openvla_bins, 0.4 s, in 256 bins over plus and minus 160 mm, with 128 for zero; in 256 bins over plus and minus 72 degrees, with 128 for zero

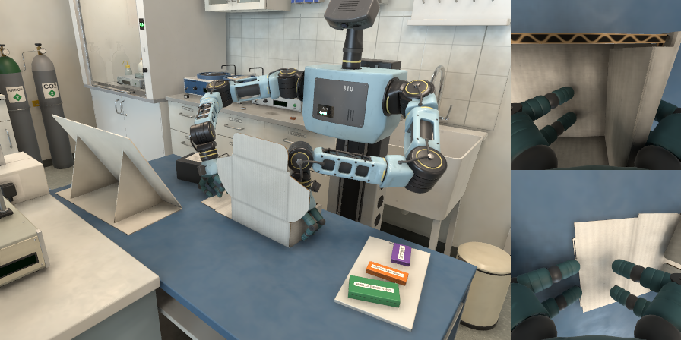R -116 92 1169, 24 96 14, 69 -7 -72, 33, tips 18 -24 109, 19 25 109, -19 25 109, -19 -25 109. L 117 173 966, 2 94 35, 73 22 -65, 49, tips 19 33 116, 19 -33 116, -19 -33 117, -19 33 116. Base. Camera 1407, 1 -93 -38

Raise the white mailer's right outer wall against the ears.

130 124 123 128 128 128 76 128 128 128 128 128 128 128 128 128 128 128 128 128 128 128 128 128 128 123 128 128 128 128 128 128 128 127 128 128 128 128 128 128 128
